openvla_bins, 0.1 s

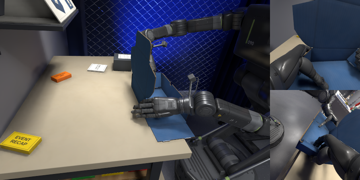R 70 -45 880, -10 83 55, 21 56 -80, 41, tips 15 24 125, 21 79 126, 4 81 125, -13 75 122, -27 69 109. L 52 66 707, -54 22 82, 84 11 53, 96, tips 23 32 114, 20 -75 126, 4 -106 125, -14 -121 117, -32 -112 97. Base. Camera 1234, 8 -86 -50

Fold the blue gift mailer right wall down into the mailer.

128 129 129 129 128 128 91 128 130 127 128 126 128 128 127 128 128 128 128 128 132 128 128 128 128 128 128 128 246 128 128 128 128 128 128 128 128 128 128 128 128 128 128 128 128 128 128
